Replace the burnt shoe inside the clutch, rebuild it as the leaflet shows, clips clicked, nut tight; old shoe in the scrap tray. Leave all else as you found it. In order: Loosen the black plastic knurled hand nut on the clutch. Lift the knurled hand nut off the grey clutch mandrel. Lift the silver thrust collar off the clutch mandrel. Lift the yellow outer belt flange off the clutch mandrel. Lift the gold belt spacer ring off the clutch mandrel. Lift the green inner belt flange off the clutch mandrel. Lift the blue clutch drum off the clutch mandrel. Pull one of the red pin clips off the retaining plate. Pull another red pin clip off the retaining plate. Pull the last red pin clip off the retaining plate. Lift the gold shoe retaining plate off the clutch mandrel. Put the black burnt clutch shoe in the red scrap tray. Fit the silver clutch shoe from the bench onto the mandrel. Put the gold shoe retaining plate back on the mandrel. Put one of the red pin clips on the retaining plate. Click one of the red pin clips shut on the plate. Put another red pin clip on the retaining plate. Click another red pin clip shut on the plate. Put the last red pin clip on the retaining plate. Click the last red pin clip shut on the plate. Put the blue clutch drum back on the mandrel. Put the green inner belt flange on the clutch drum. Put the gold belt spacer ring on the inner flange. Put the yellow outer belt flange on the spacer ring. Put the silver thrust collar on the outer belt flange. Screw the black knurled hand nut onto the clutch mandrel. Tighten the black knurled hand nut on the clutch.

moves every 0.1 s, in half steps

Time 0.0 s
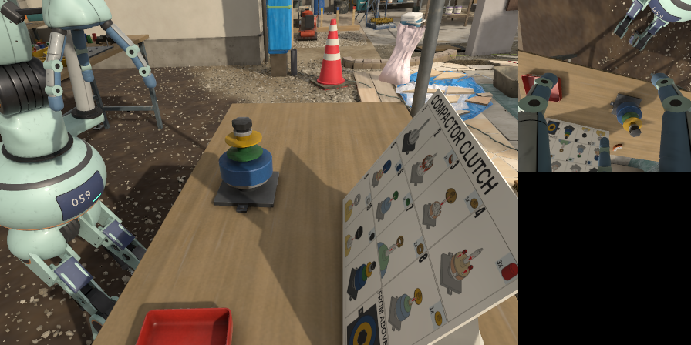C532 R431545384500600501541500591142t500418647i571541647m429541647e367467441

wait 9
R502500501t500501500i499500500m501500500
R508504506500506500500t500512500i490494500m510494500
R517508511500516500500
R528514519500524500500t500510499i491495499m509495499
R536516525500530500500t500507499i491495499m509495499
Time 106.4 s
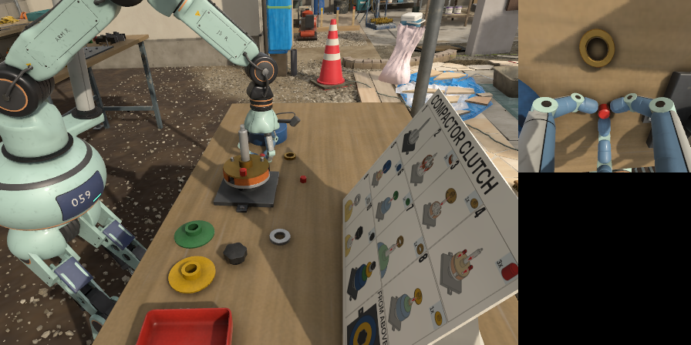C532 R493626457495600493442491419023t500480631i517509632m483509632e430508451

Rt500492503i504502501
R500500500t500494503
R500488500t500495503
R500472500
R500450500500502500500t500501501
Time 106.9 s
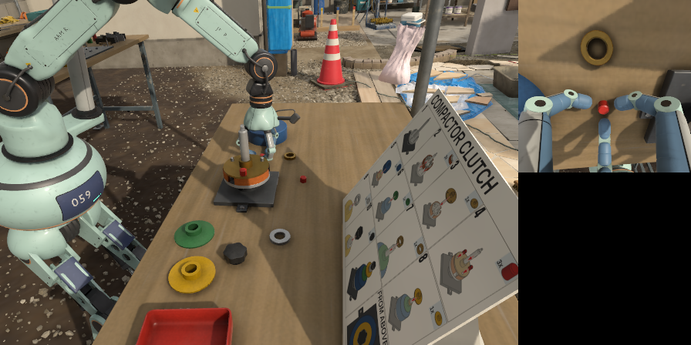C532 R493623457495600493441491419035t500471634i521512633m480512633e428506451

R500434500502506501500t500504499
R500416500503510499500t500505499
R498400499503512499500
R498394496504514501500
R498394492504514501500
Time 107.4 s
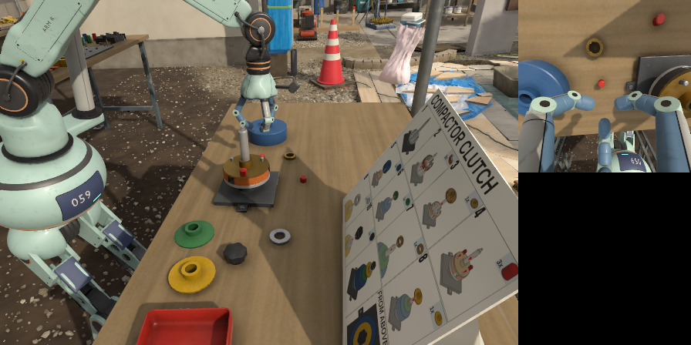C532 R493599457495600496434493425031t500476633i521512633m480512633e420495449

R496394481506516499500
R491400467506518499500
R489424442506520499500
R485454419506522499500
R481478403507522500500
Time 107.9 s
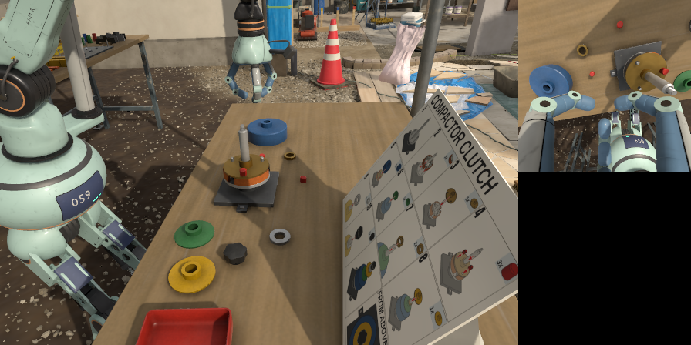C532 R490577445496600501422498437031t500477633i521512633m480512633e410486443

R478492393507522497500
R478500393505522496500
R479504396504522498500
R481514400504520498500
R483530411504518498500
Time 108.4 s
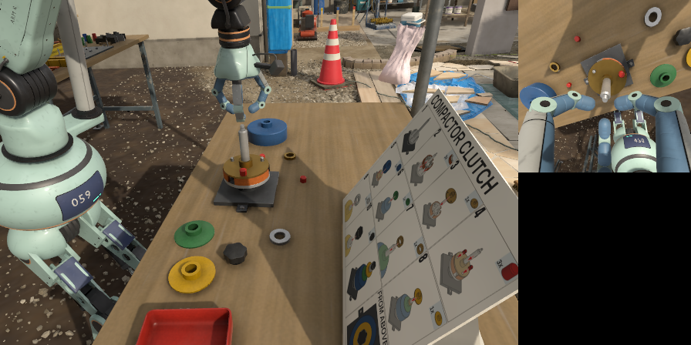C532 R485577416500600508411504455031t500477633i521512633m480512633e405485432

R488558446503512499500
R497578483500504500500
R503588499
R502586501
R500574500
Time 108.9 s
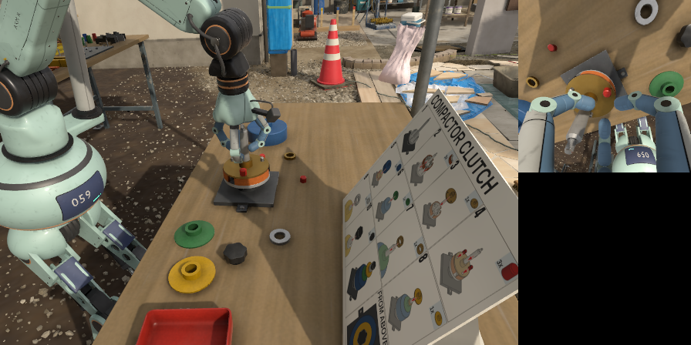C532 R484597410501600509409504459031t500477633i521512633m480512633e411490427

R500560500
R500542500
R499528502
R500514500
hold
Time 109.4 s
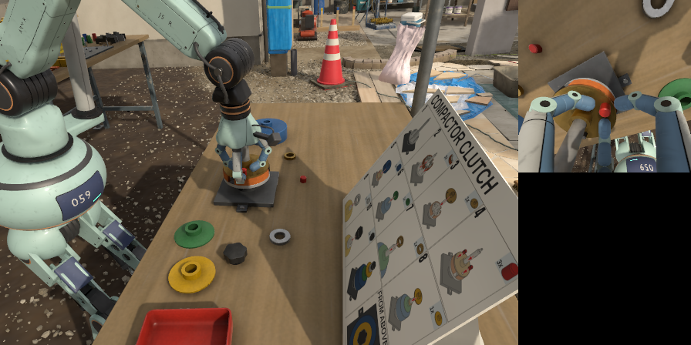C532 R483607410501600509409504459031t500477633i521512633m480512633e415494426

hold
hold
Rt500504500i495498500m504497500
hold
Rt500504500i495497500m505497500
Rt500504500i495497500m505498500
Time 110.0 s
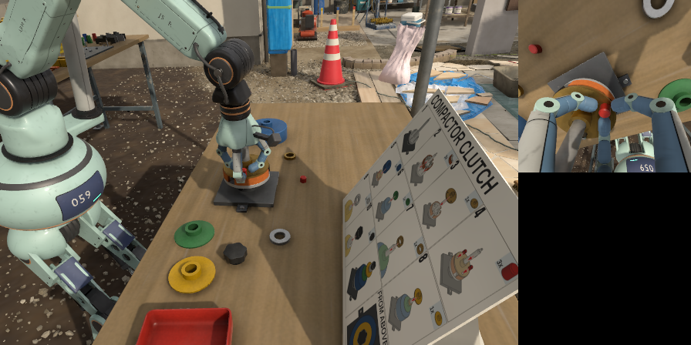C532 R483607409501600509409504459021t500481633i516509633m484509633e415494426

Rt500504500i495497500m505498500
Rt500504500i495497500m505497500
Rt500504499i495497499m500500499
Rt500505499i499499499m500500499
Rt500502500i500500499
Rt500501499i496498498m505497498
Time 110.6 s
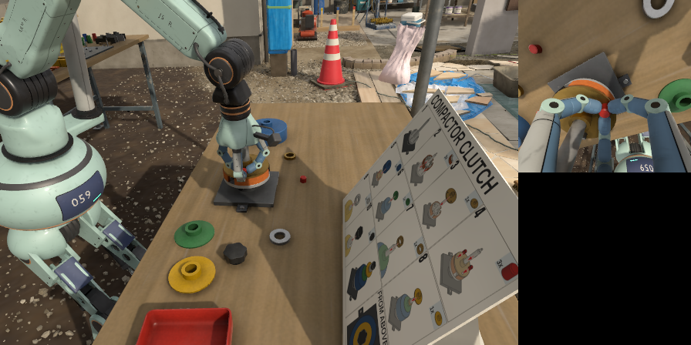C532 R483607409501600509409504459013t500486633i512507633m486508633e415494426

Rt500502498i494496496m507496496
hold
R500504500t500501499i496498498m505498498
R500510500
R500512500t500501499i496498498
Rt500502499
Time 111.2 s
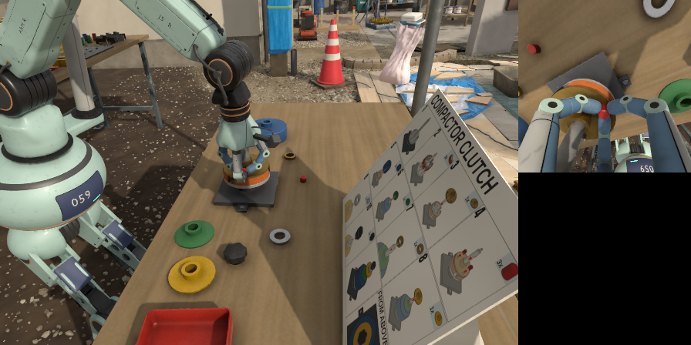C532 R483608409501600509409505460011t500486632i511506632m487507632e415495426

Ri495498498m505498498
Rt500503499
hold
Rt500508495i489494493m512494492
Rt500514490i481489484m521489483
Rt500519484i474485474m527486474
Rt500519485
R502508501
hold
R502502501
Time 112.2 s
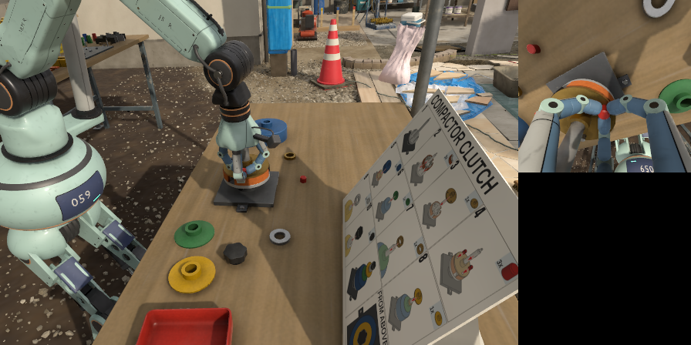C532 R483608409501600509409505460010t500487631i511506632m487507632e416495426

R502494501
R501486503
R501478503
R500476500i473485472
Rt500516487i476487476m523487478
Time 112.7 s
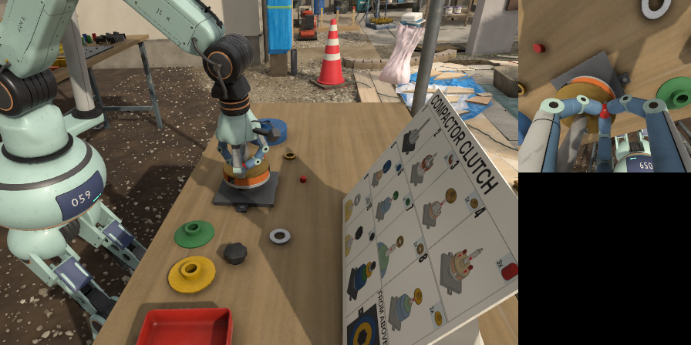C532 R483605410501600509409504459010t500488632i511506633m488507633e414493426

Rt500513490i479489481m520489483
hold
hold
R500486500t500510493i483492486m516492487
R500476493t500507495i486494490m513494491
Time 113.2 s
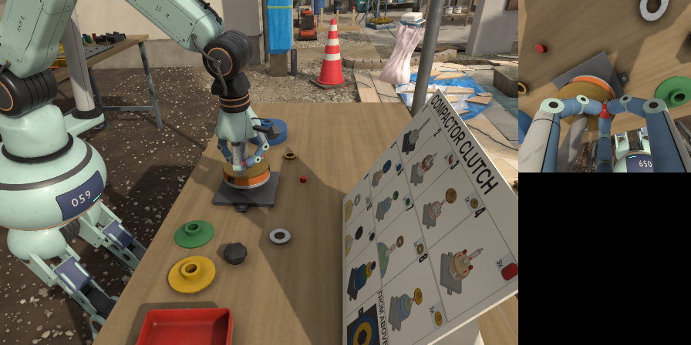C532 R484603409501600509409504459010t500487632i511506633m488507633e414493426

R500478468t500505497i489495492m511495493
R499488441500502500500t500504497i490496493m509496494
R500498422500508500500t500503498i492497494m507497495
R499504417500516500500t500502498i493498495m506498496
R499510427500526500500t500502499i494498496m506498497
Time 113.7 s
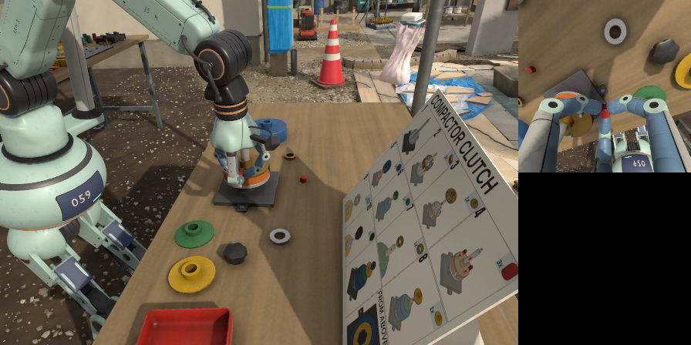C532 R483601392502600509405505468011t500486632i511506633m488507633e414495420

R498514443500534500500t500502499i494499496m505498497
R499526458500536500500i494499497
R500542468498536499500t500501499m504498498
R501562481498532499500i495499497
R500576493500528500500
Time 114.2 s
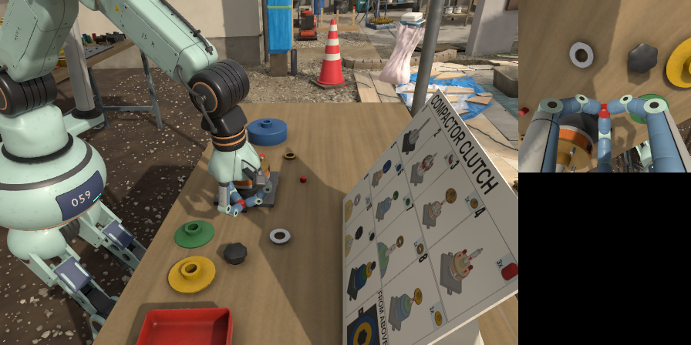C532 R483612383504600508400505499012t500486632i511506633m487507633e416501414

R498574499500522500500
R500562500500518500500
R500546500
R500530500498504499500
R500514500
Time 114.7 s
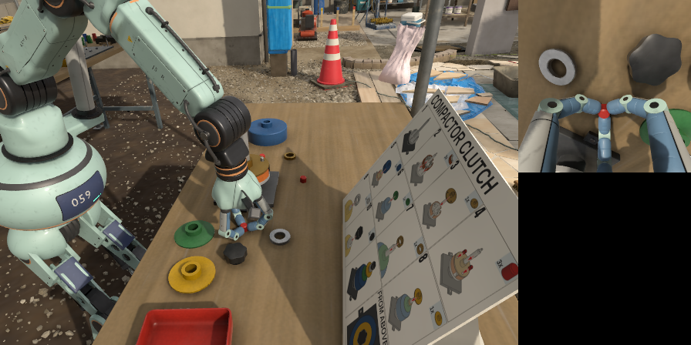C532 R483625383505600507401505511012t500486632i511506632m487507633e421508411

hold
Rm505498497
Rt500502499
Ri496499498m504498498
Rt500501500i499500500m501500500
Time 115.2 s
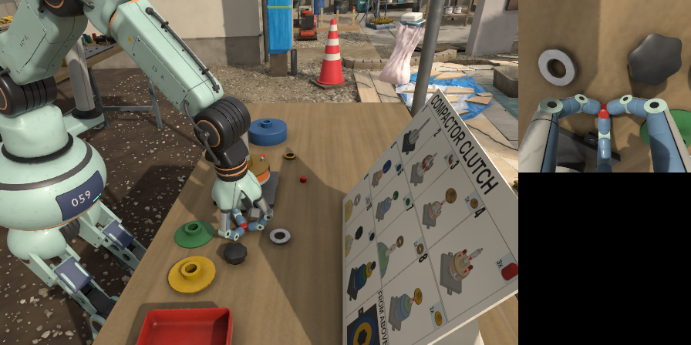C532 R483625383506600507401505511012t500485632i511506632m487507633e421508412

Rt500499500i501501500m499501500
Rt500497500i503502500m497502500
Rt500494500i505503500m496503500
Rt500493500i508505501m495504500
Rt500496500i509505501m495503500
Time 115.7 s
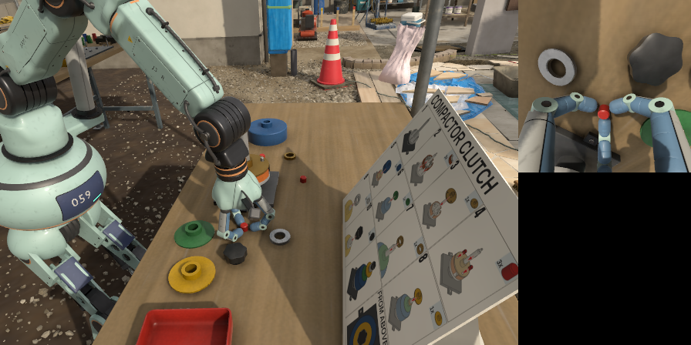C532 R483626383506600507401505510024t500479632i515509631m482510633e421508412

Ri508505502m496502500
R500500500i506504502m499500500
R500490500i505503502m501500500
R500476500i504502502
R500456500499500502500i499500501
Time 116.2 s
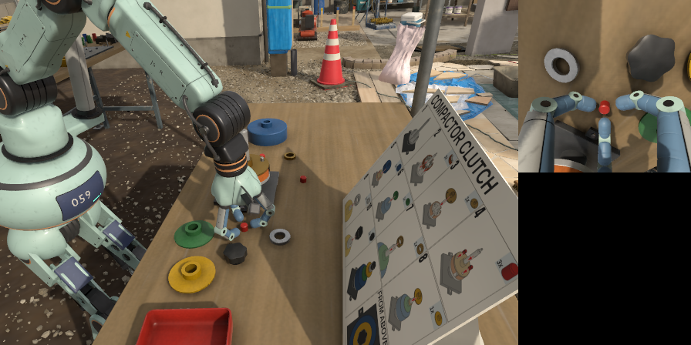C532 R483623383506600507401505510031t500478632i522513633m481511633e420507412

R500440500498500503500i497498500
R499426502495500504500
R501420503492500504500i498498499
R502424501494500505500
R500436500494500505500
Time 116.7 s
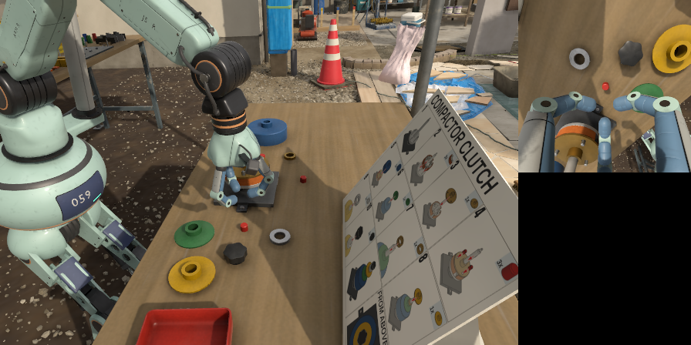C532 R483602383502600502401501510028t500478632i519511632m481511633e415498417

R500456500i499500500
R500472500
R500486500499500502500
hold
hold
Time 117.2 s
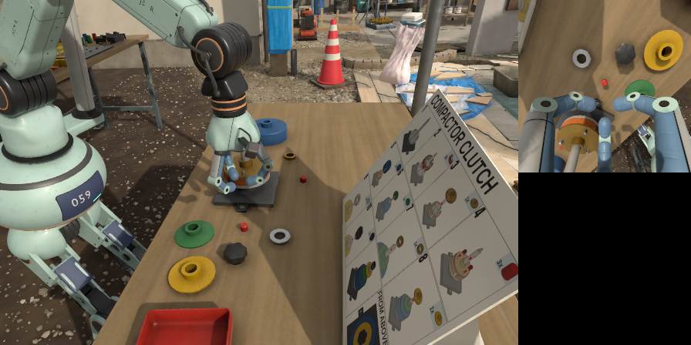C532 R483597383500600500401500510027t500478632i519511632m481511633e413495418

hold
Rt500498502i502501502m498501502
Rt500485511i513508511m487507511
Rt500469515i532519516m468518516
Rt500455512i545526511m456525511
Rt500457504i539522503m461522503
Rt500470499
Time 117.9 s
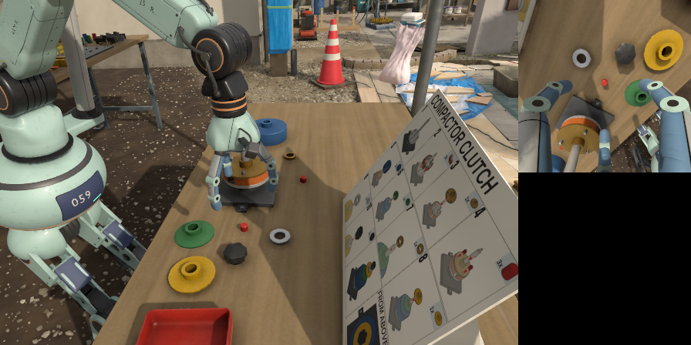C532 R483597383500600500401500510124t500432649i562536649m439535649e413496418

hold
Rm497502499
hold
R500492500t500513500i490495500m510495500
R500478500t500512500
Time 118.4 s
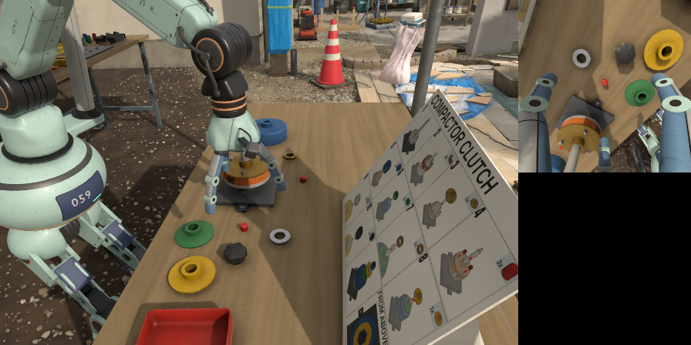C532 R483597383500600500401500510142t500421648i568539647m432539647e413495418

R500460500500496500500t500510499i491495499m509495499
R500444500500488500500t500506499i492495499m508495499
R499432504500478500500t500506499i491494499m509495499
R500426514500470500500t500506500i490494500m510494500
R500434524500466500500t500506500i489494500m510494500
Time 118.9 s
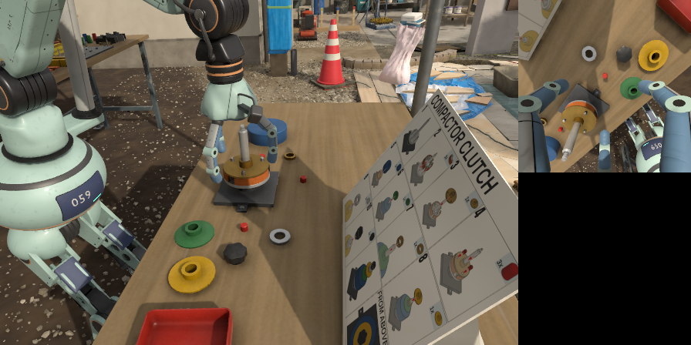C532 R483581384501600500400501495107t500436646i552530646m448530646e409490421

R502452533499464502500t500507500i489494500m511494500
R501470542499462502500t500508500i489494500m510494500
R502486550500462500500t500508500i489494500m510494500
R502496554502464501500t500509500i490494500m510494500
R503498556502464501500t500509500i490494500m510494500
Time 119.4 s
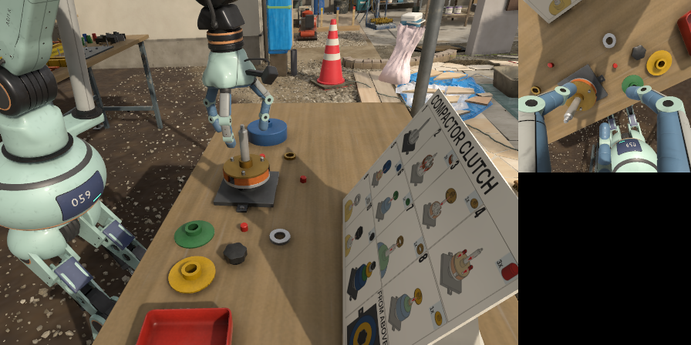C532 R484573396500600500408500461076t500448647i536521647m463522647e406486427

R503500556500464500500t500510500i491494500m510494500
R502500557500462500500t500512500i496497500m504497500
R501500556500462500500t500512500i496498500m504497500
R502502557500464500500t500511500i498499500
R502508554500464500500t500502500i494497499m506497499
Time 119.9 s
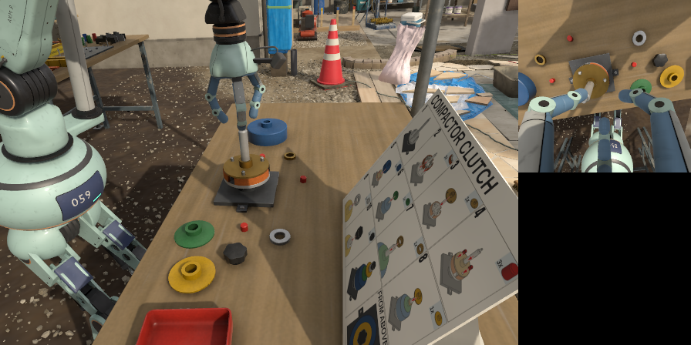C532 R484574411500600499427500432050t500465647i528516647m472516647e404483432

R503518553500464500500t500504500i499500500m501500500
R502540543502472501500t500503499i496498499m504498499
R503566521t500503500i502501500m499501500
R501584503
R499590497
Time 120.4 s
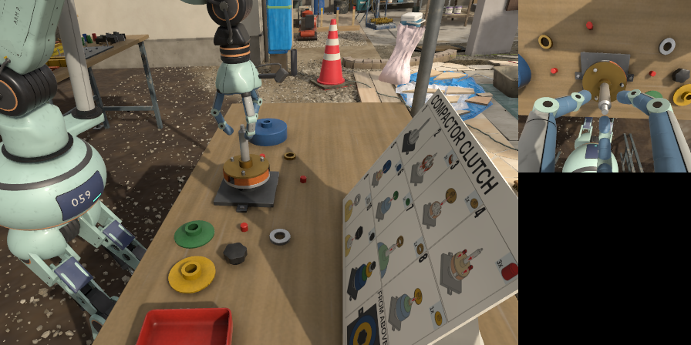C532 R484587420500600500441500419045t500469646i526515646m474515646e408486434

R500582500
R500568500
R500550500
R500536500
R500520500
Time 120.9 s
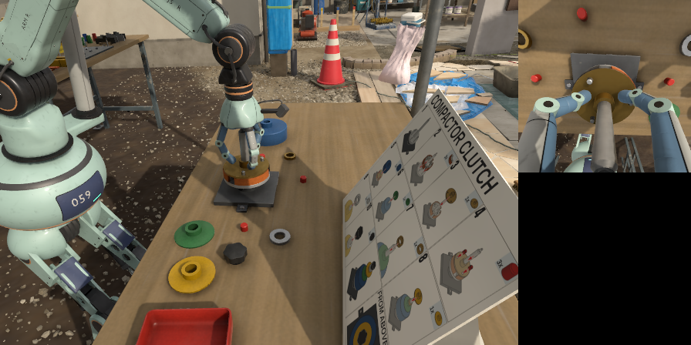C532 R484604420500600500441500419046t500469647i527515646m474515646e414491433

R500508500
hold
hold
Rt500512500i491495501m509495501
hold
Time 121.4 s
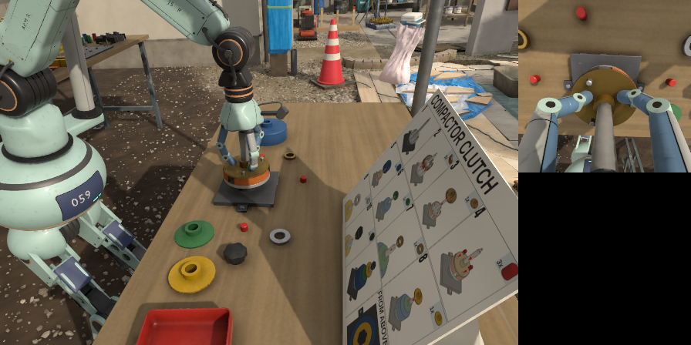C532 R484604420500600500441500419037t500475647i524514647m477514647e414492433

Rt500508500i493496500m507496500
Rt500505498i493496497m507496497
Rt500509495i489493494m512493494
Rt500513493i485491491m516490491
R500496500t500512494
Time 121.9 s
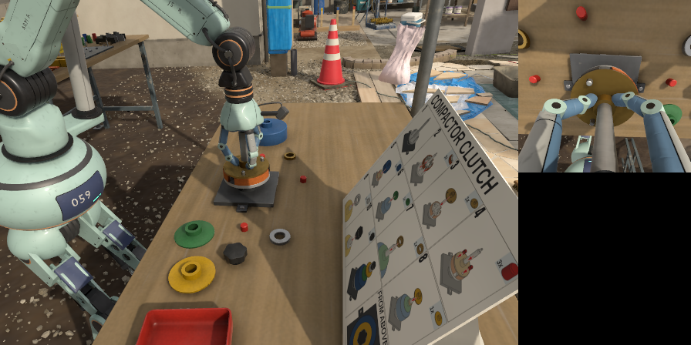C532 R484605420500600500441500419026t500479646i518510645m482511645e414492433

R500482500i486492493
R500462500
R500442500
R500428500
R498416499
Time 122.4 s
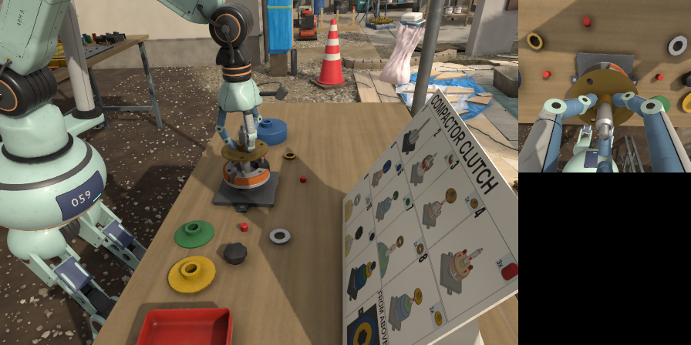C532 R484591420500600500441500419026t500479646i518510645m482511645e410488434

R497410501
R499410502
R494426523
R485452558
R478474586
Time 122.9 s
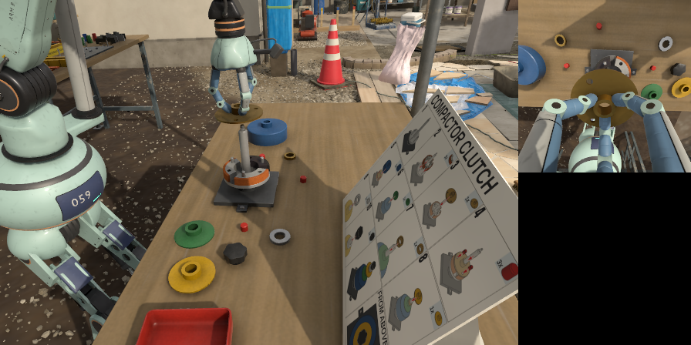C532 R482573428500600500441500419026t500479646i518510645m482511645e402481437

R475490597m514490493
R476500600
R475506597
R477522591
R479548580
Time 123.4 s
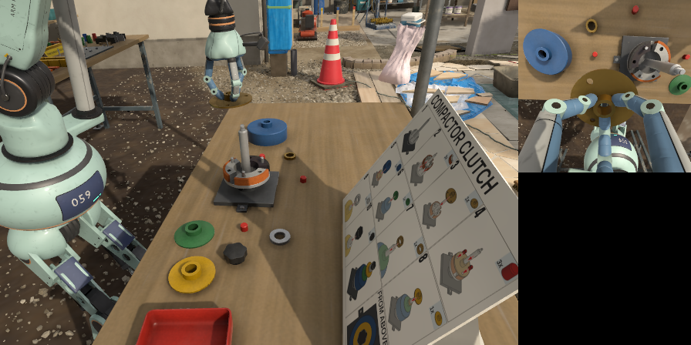C532 R476576454500600499441499419026t500479646i517510645m481511646e397477444

R484574559
R490588539
R496596524
R498596513
R499590504
